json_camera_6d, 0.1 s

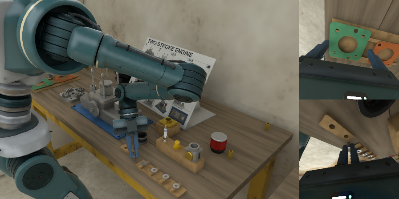R -53 182 930, 13 99 -2, 97 -12 21, 9. L -579 -108 1457, 2 89 46, 73 -33 60, 110. Base. Camera 619, 0 -89 -46
{"right": {"position": [-0.053, 0.182, 0.930], "rotation": [-0.209, 0.049, 0.977, 0.970, -0.119, 0.214], "gripper": 0.009}, "left": {"position": [-0.579, -0.108, 1.457], "rotation": [-0.688, -0.325, 0.649, 0.726, -0.329, 0.604], "gripper": 0.110}, "base": [0.000, 0.000, 0.000]}

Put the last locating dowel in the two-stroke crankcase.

{"right": {"position": [-0.053, 0.178, 0.927], "rotation": [-0.209, 0.049, 0.977, 0.970, -0.119, 0.214], "gripper": 0.000}, "left": {"position": [-0.579, -0.108, 1.457], "rotation": [-0.688, -0.325, 0.649, 0.726, -0.329, 0.604], "gripper": 0.110}, "base": [0.000, 0.000, 0.000]}
